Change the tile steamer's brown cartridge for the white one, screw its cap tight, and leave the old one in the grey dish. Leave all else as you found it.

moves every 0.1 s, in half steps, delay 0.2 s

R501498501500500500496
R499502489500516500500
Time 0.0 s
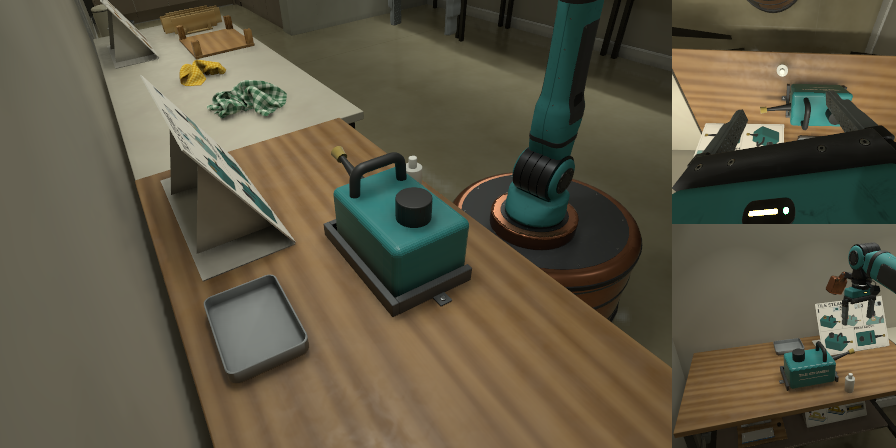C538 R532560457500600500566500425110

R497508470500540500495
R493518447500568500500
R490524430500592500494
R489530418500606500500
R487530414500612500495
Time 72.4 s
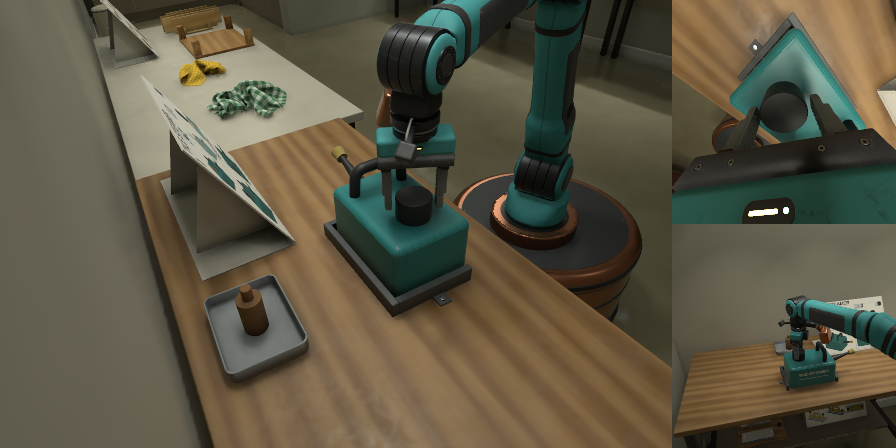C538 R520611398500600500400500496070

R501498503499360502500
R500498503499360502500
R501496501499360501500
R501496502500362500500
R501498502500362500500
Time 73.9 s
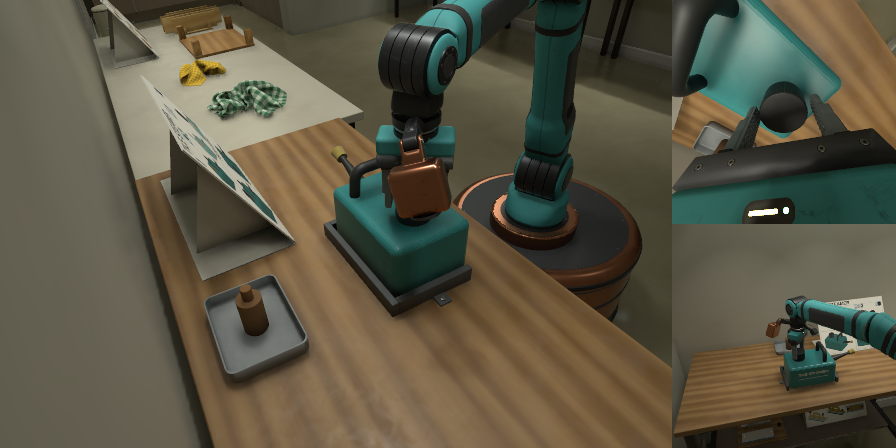C538 R521611398500600500599500488070

R501496502500362500500
R501498503500360500500
R500498503500360500500
R501498502500360500500
R501496502500362500500
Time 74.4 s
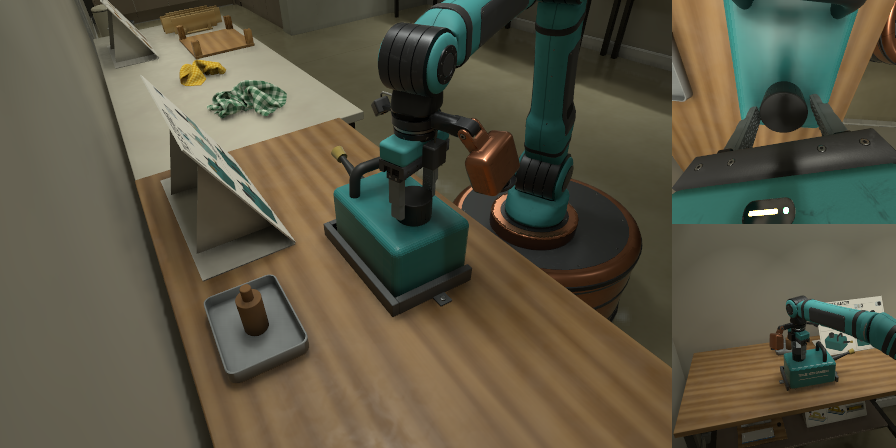C538 R521611398500600500564500577070

R501498502502362499500
R500498502502368500500
R500498502502406500500
R501496502500448500500
hold
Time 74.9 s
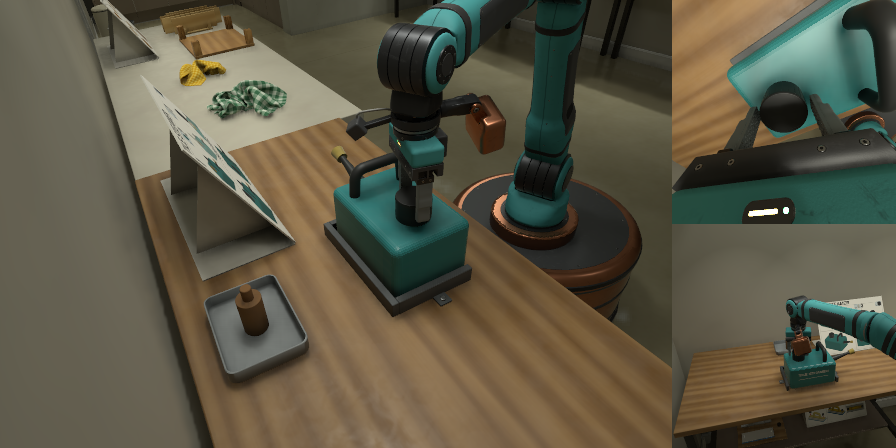C538 R520612398500600500463500593070

R502496501500496500476
hold
hold
hold
R501498503500508500500
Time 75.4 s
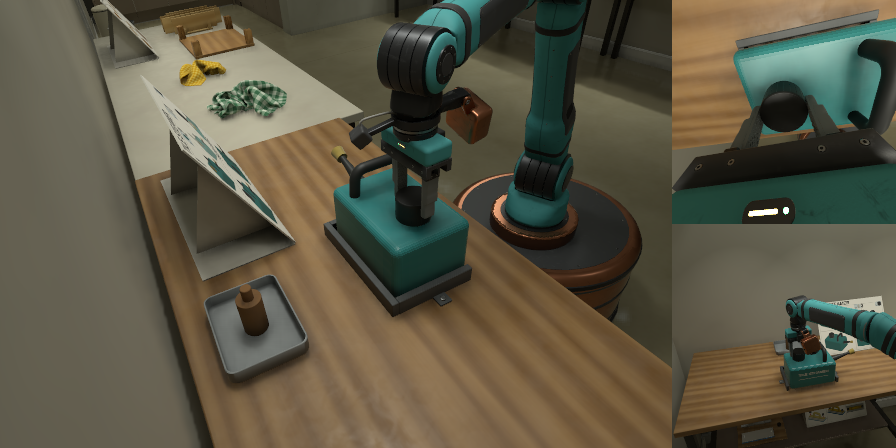C538 R521611398500600500450500587058

R501500503500544500500
R501500503500586500500
R501500503500620500500
R499500502500634500500
R500500502500638500500
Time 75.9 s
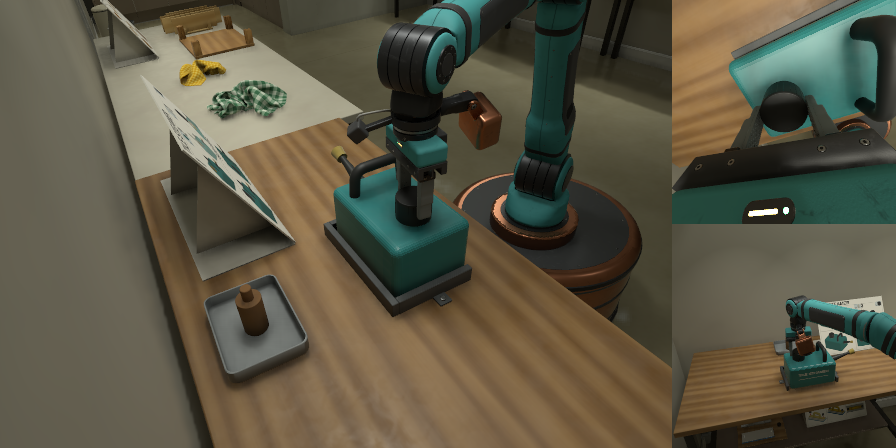C538 R521611398500600500477500597058

R500500502500640500500
R500500502500640500500
R501500502500640500500
R500500503500640500500
R500500503500640500500
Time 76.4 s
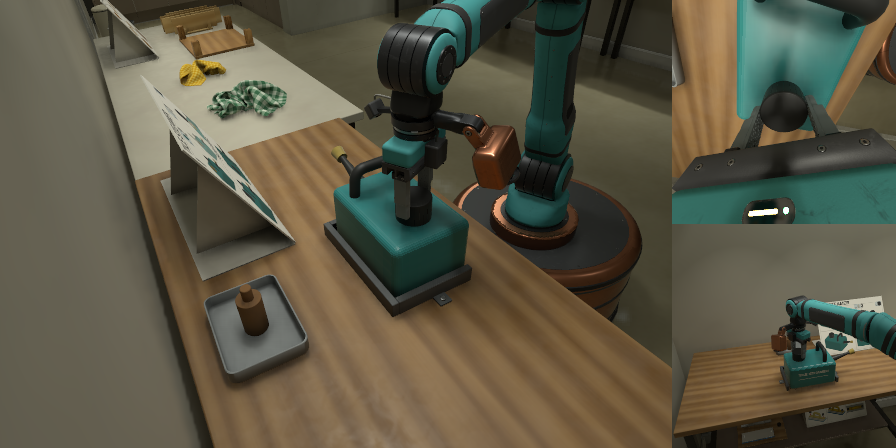C538 R521611398500600500575500566058

R501500503500640500500
R501500503500638500500
R502500502500638500500
R502500504500640500500
R501500504500640500500
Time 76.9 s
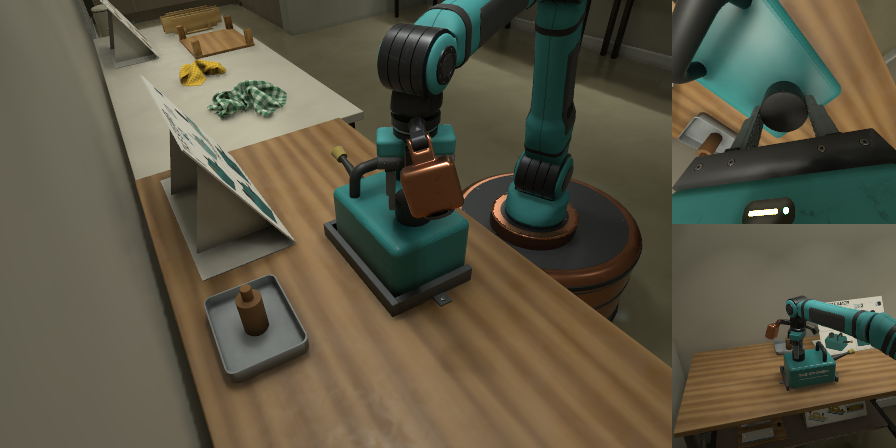C538 R520612398500600500596500473058

R502500504500640500500
R503500503500640500500
R503500503500640500500
R501500503500638500500
R501500502500638500500
